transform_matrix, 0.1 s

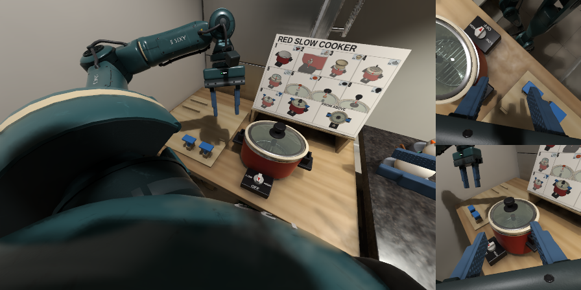R 430 -33 279, 13 94 -31, 99 -13 0, 60. L 341 333 234, -19 -36 -91, -78 62 -8, 55. Base. Head 50 49. Camera 79 60 503, 42 51 -75, 77 -64 0
right matrix: 0.038 0.991 0.126 0.430 0.312 -0.131 0.941 -0.033 0.949 0.004 -0.315 0.279; gripper: 0.060
left matrix: -0.595 -0.781 -0.189 0.341 -0.699 0.619 -0.359 0.333 0.397 -0.082 -0.914 0.234; gripper: 0.055
base: 0.000 0.000 0.000
head: 0.876 0.848

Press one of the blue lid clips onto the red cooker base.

right matrix: 0.037 0.992 0.124 0.430 0.313 -0.130 0.941 -0.033 0.949 0.004 -0.315 0.279
left matrix: -0.459 -0.868 -0.187 0.322 -0.756 0.493 -0.431 0.355 0.467 -0.056 -0.883 0.233
